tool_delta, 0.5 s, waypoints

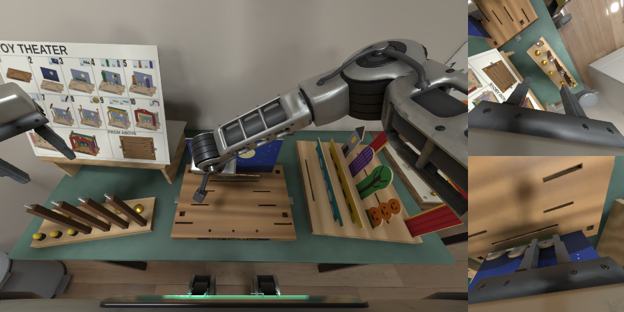R -49 461 290, 1 94 34, -100 -2 9, 29. L -330 245 175, 0 100 0, -71 0 -71, 60. Base. Head 0 52. Camera 531, 0 79 61, 100 0 0

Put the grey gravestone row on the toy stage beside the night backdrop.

R500500500500500500515 L500500500 B500500500 E500500
